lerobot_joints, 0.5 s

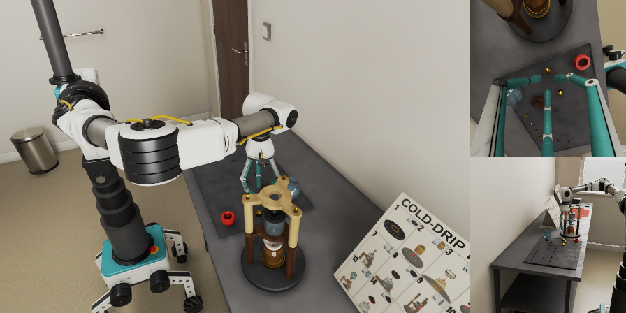R joints 121 67 -124 99 -81 80 78, 506 -355 885, -1 0 -100, -64 76 1, 32, tips 0 -23 199, 20 11 200, -20 11 200. Torso joints 288. Base. Camera 230 -982 1497, 25 78 -57, 94 -34 -5
{"j1.pos": 121.5, "j2.pos": 66.7, "j3.pos": -123.6, "j4.pos": 98.5, "j5.pos": -81.2, "j6.pos": 80.2, "j7.pos": 77.9, "grip.pos": 19, "thumb_x.pos": 0.0, "thumb_y.pos": -22.6, "thumb_z.pos": 199.5, "index_x.pos": 19.7, "index_y.pos": 11.2, "index_z.pos": 199.7, "middle_x.pos": -19.8, "middle_y.pos": 10.9, "middle_z.pos": 199.7, "t1.pos": 287.8, "forward.pos": 0.0, "left.pos": 0.0, "turn_left.pos": 0.0}

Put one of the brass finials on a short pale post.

{"j1.pos": 114.3, "j2.pos": 66.1, "j3.pos": -124.7, "j4.pos": 98.3, "j5.pos": -85.1, "j6.pos": 72.3, "j7.pos": 81.1, "grip.pos": 19, "thumb_x.pos": 0.0, "thumb_y.pos": -22.8, "thumb_z.pos": 200.0, "index_x.pos": 19.6, "index_y.pos": 11.0, "index_z.pos": 199.6, "middle_x.pos": -20.1, "middle_y.pos": 11.0, "middle_z.pos": 199.8, "t1.pos": 287.9, "forward.pos": 0.0, "left.pos": 0.0, "turn_left.pos": 0.0}
